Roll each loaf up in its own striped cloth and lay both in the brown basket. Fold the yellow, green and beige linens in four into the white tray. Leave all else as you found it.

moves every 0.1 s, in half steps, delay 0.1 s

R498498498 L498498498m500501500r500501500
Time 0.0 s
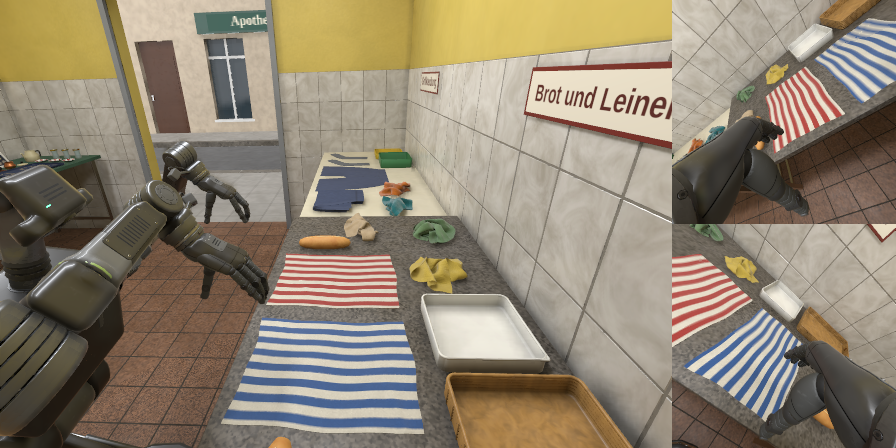C524 R446598385500600500600500504096t515488623i521606624m504606625r487607622l472604602e420561305 L412599481500600500400500496096t515512623i521394624m504394625r487393622l472396602e346605518

R501500490t500505501i500495501m500495500r500495500l500497502 L506500503500496500500t500496501i500505501m500505500r500505500l500503502
R504506478 L519504512500488500500
R510512465500502500500i500495501m500495500r500495500l500497502 L534510520500478500500t500496501i500505501m500505500r500505500l500503502
R513516455t500505501m500499500r500497500l500498501 L547516527500470500500t500495501m500501500l500502501
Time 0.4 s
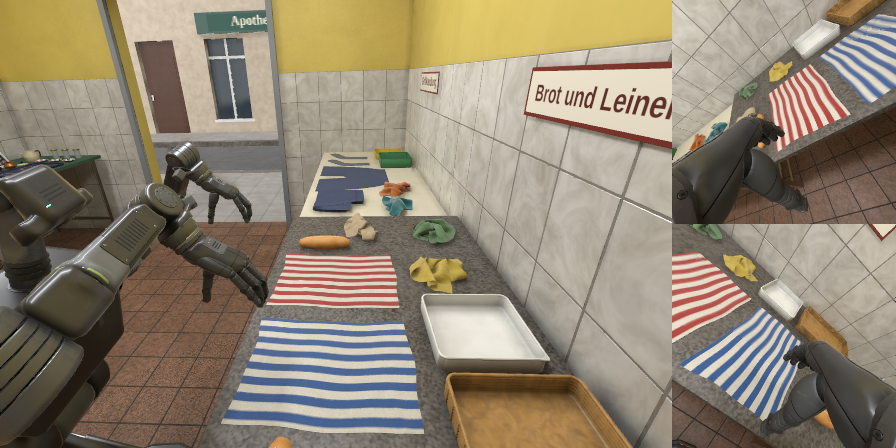C524 R448599382500600500600500503093t515493624i521600625m504601625r488602622l472601604e420562302 L416600484500600500401500488094t515508624i521400625m504399625r488398622l472399604e348604518

R516518449500504500500t500511502i500495501m500498500l500498501 L555518534500466500500t500488502i500505501m500502500l500502501
R516520447t500501500i500499500 L554518536502466500500t500496501i500502500
R516520447500502500500 L554518536502466498500t500493501i500504501m500503500
R516518447500502500500i500502499 L555516534502466498500t500506499i500497499m500501500
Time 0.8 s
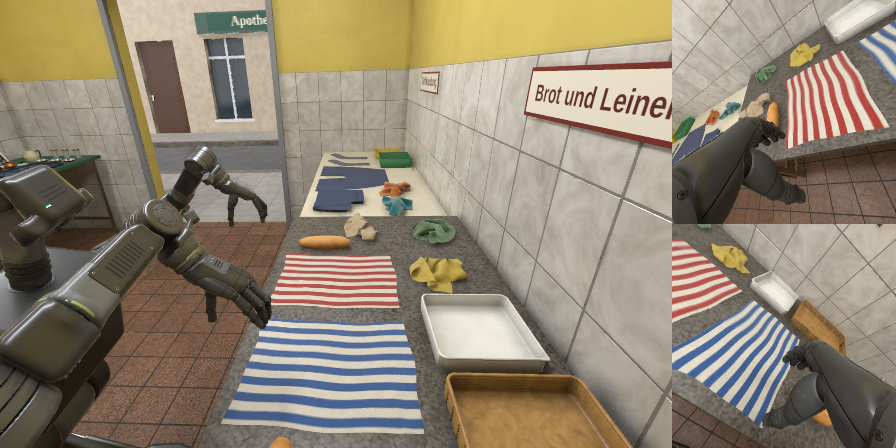C524 R451604371500600500600500501087t515497625i521598626m504600625r488600622l472600605e419567292 L428605492500600500407499463084t515501626i521403626m504401625r488400622l472400605e353603518

R514518447500504500500 L553516534500466498500t500505499e528486497
R514518447t500499500 L553516534500464500500i500497499m500499500
R514518449500502498500 L553518534502466500500
R516520447500504500500 L555520534502466500500
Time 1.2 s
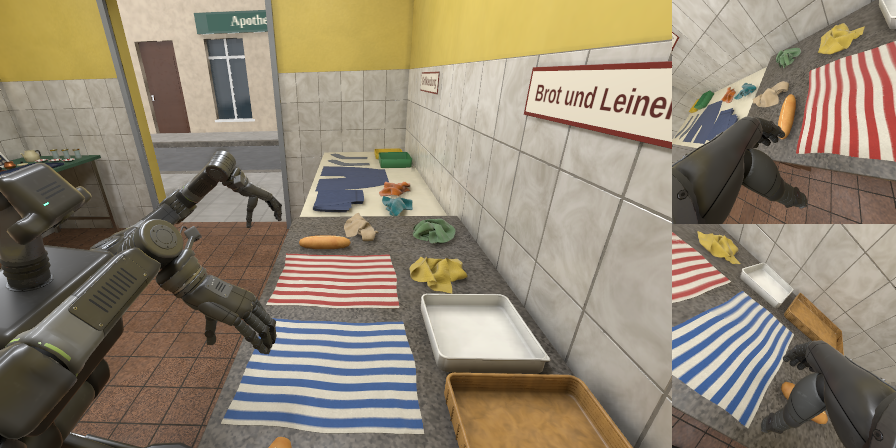C524 R455608360500600500600500499090t515494624i521599625m504600625r488600622l472600605e417572282 L440609500499600499419499441089t515505625i521401625m504401625r488400622l472400605e360600517

R516518447 L556518536502466498500
R514518447500502500500 L554516536500464498500
R514518447500502498500 L553516534500466498500
R514518447500504500500 L553516534502466498500
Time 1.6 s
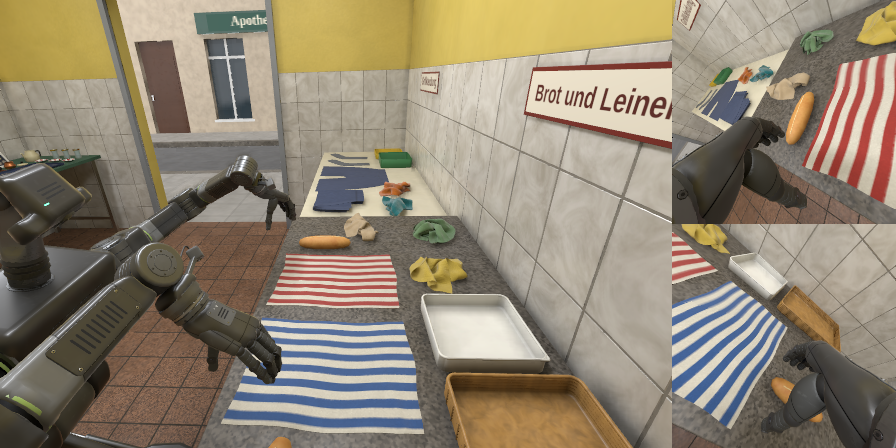C524 R459613349500600500600500497090t515494624i521599625m504600625r488600622l472600605e413577274 L452613508500600499437499422090t515505625i521401625m504401625r488400622l472400605e370598515

R516518449 L553516534502466500500
R516518449500502500500 L553516534502466500500
R514520447500504500500 L554518536502466500500
R514518447 L555518534500466498500
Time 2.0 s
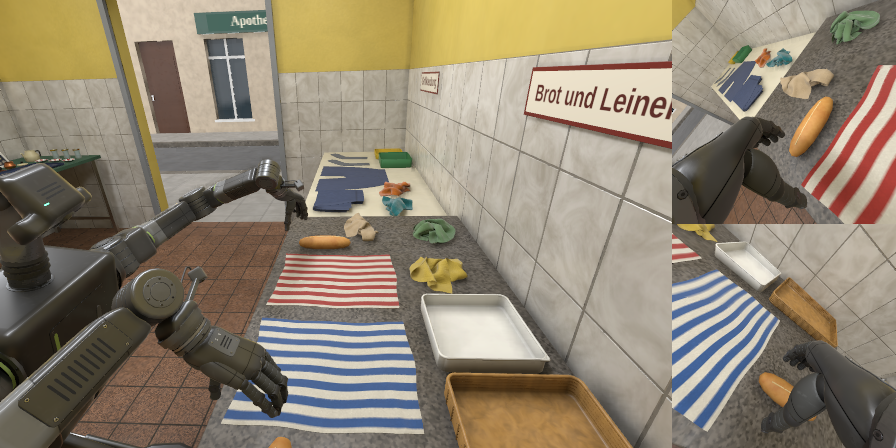C524 R462617339500600500600500495090t515494624i521599625m504600625r488600622l472600605e409582267 L464617516499600500459499409090t515505625i521401625m504401625r488400622l472400605e382596511

R516518447500502498500 L553516534500466498500
R516518447500504498500 L552516536502464498500
R513516451 L551516532502468498500
R511516455500502500500 L547514529502470500500e553446454
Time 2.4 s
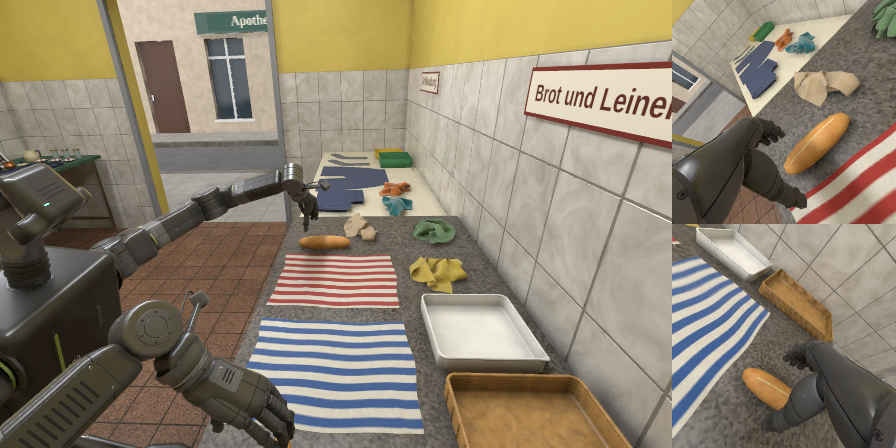C524 R466621328500600500600500493090t515494624i521599625m504600625r488600622l472600605e404587261 L476622524500600500483500402090t515505625i521401625m504401625r488400622l472400605e395594504

R510514463e491510489 L539510526500476500500e542412444
R507508471500502500500e487506489 L528498523502478496500
R502504480e489502495 L516498516502486496500
hold
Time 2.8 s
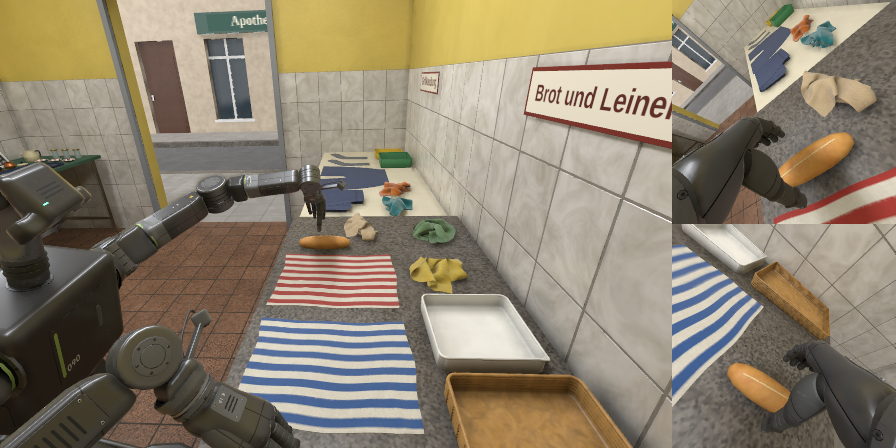C524 R468624322500600500600500492090t515494624i521599625m504600625r488600622l472600605e400589258 L483624528500600500497500400090t515505625i521401625m504401625r488400622l472400605e403583495

hold
hold
L496496498500500500500
hold
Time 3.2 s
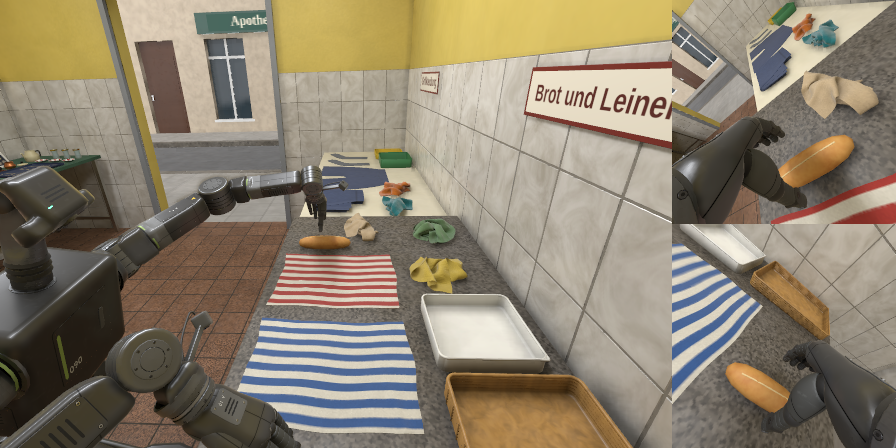C524 R468624322500600500600500492090t515494624i521599625m504600625r488600622l472600605e400589258 L483624529500600500497500400090t515505625i521401625m504401625r488400622l472400605e403584495

L498498498
R498498500
hold
hold
hold
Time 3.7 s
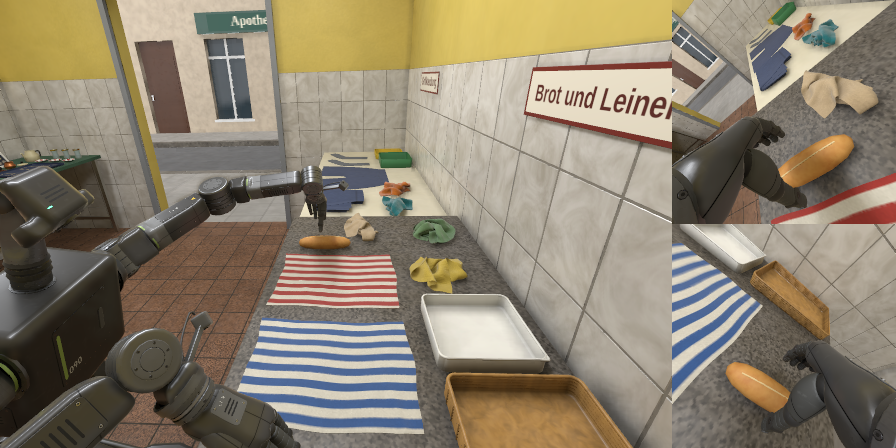C524 R468624322500600500600500492090t515494624i521599625m504600625r488600622l472600605e400589258 L483624529500600500497500400090t515505625i521401625m504401625r488400622l472400605e403584495

R500508496 L502506500
R505520494 L506518503
R507532493 L510530505
R509538493 L511538505
